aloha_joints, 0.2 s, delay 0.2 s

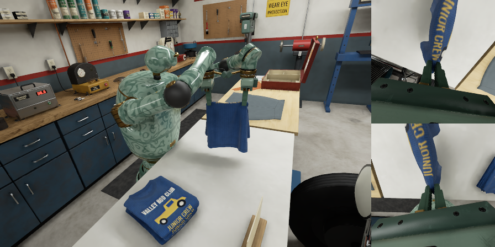R joints 124 7 -75 100 -115 129 37, 399 28 303, 5 1 -100, 25 -97 0, 8. L joints 122 15 -83 71 159 -137 -54, 556 70 303, -5 -1 -100, -25 97 0, 8. Torso joints 239. Base. Camera 732 -768 631, -46 77 -45, 88 48 -8
[2.137, 0.262, -1.455, 1.246, 2.776, -2.388, -0.938, 0.08, 2.163, 0.126, -1.305, 1.745, -2.012, 2.249, 0.643, 0.08, 0.239, 0.000, 0.000, 0.000]

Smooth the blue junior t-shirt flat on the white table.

[2.167, 0.323, -1.485, 1.363, 2.779, -2.308, -0.797, 0.07, 2.148, 0.172, -1.272, 1.817, -2.005, 2.272, 0.524, 0.08, 0.240, 0.000, 0.000, 0.000]
